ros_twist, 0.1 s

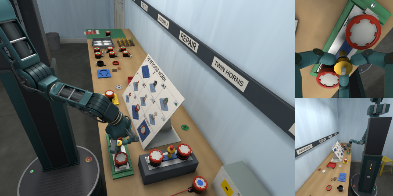R 325 354 52, 0 -4 -100, 1 -100 4, 29, tips 0 -24 135, 19 11 136, -19 11 136. Base. Camera 811 277 685, -74 29 -60, 30 95 8

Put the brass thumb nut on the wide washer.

twist: {linear: {x: 0.003, y: 0.005, z: 0.010}, angular: {x: -0.12, y: -0.03, z: 2.09}}
gripper: {position: 0.030}
thumb: {thumb_x: 0.000, thumb_y: 0.000, thumb_z: 0.000}
index: {index_x: 0.000, index_y: 0.000, index_z: 0.000}
middle: {middle_x: 0.000, middle_y: 0.000, middle_z: 0.000}
cmd_vel: {linear: {x: 0.000, y: 0.000}, angular: {z: 0.00}}
